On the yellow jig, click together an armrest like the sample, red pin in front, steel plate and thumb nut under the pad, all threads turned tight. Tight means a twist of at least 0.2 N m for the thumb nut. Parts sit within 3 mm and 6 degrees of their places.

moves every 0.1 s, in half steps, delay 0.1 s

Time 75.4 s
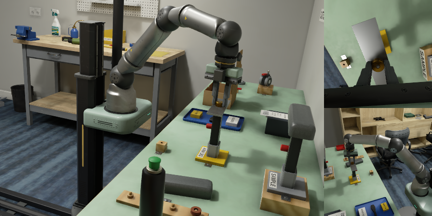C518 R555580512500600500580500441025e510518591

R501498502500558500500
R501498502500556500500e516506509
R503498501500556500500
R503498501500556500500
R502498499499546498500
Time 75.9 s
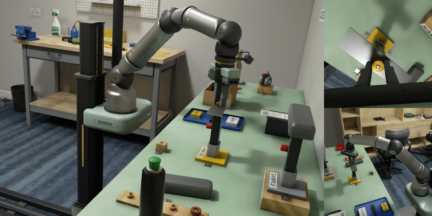C518 R555580513500600500537500407025e514519593

R500500500500496500500
hold
R500500500
hold
hold
R500500500500518500500
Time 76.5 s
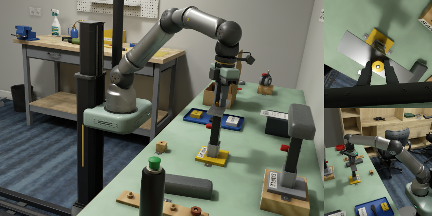C518 R555580513500600500533500406025e514519593

R500500500500538500500
R500500500500548500500
R500500500500548500500
R499500498500532500500
R500500500500512500515
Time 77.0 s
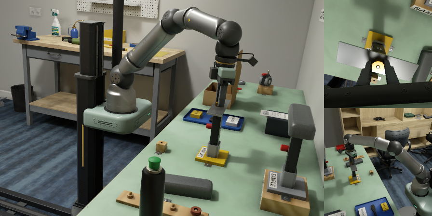C518 R556580513500600500501500400026e516520594

R500500500
hold
hold
R498496501
R492472498500496500500
R481448494499488498500
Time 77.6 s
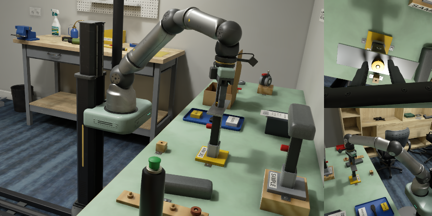C518 R555580513500600500498500400041e516520594

R453450481498468494500
R428462472499448491500
R424482463496436491500
R437502458493428490525
R450522452492420488500
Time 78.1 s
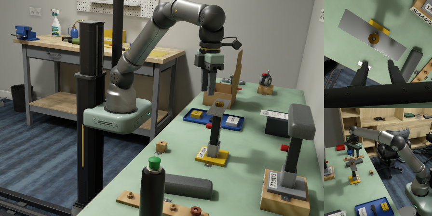C518 R541569507506600499534497406041e505514592

R460538448489416488500
R469550444485414489500
R475556442482412488500
R477558441482412488500
R475558442478412489500
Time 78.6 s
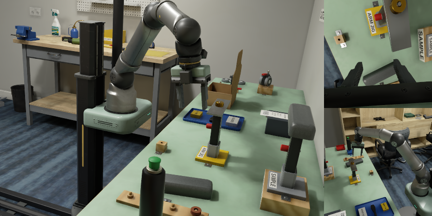C518 R531580492519598497590482461066e496516581

R475558442475412488500
R476556444473412489500
R475558442470414491500
R475556442467416491500
R475558442466416489500
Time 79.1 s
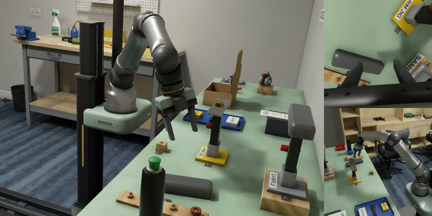C518 R524596476532595496585473545066e487524566

R476556444464416490500
R478552447464424490500
R480546453467434491500
R484534465474452494500
R491520480483472497500
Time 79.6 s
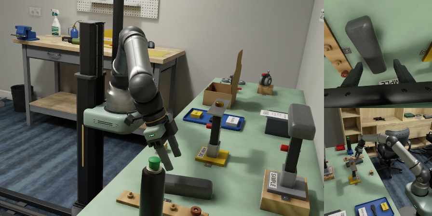C518 R517611461544589494528492596066e476538551

R499506491492488498500
hold
hold
R500500500
R500504500
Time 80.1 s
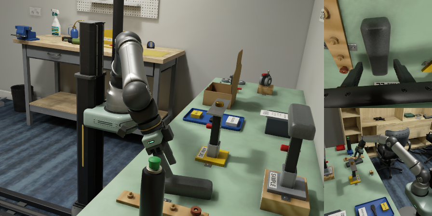C518 R516613458547588493515500599066e474541549

R506514501
R513526498e517512496
R521540498e520518494
R525548498e515524490
R521542498
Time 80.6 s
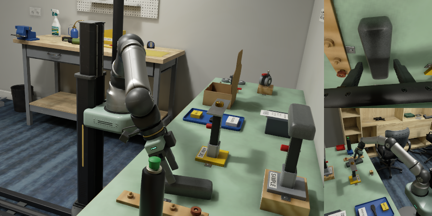C518 R519619458547588493515500599066e477544548

R515530497
R508518497498502501500
R506512498
R503506501500500500500
hold
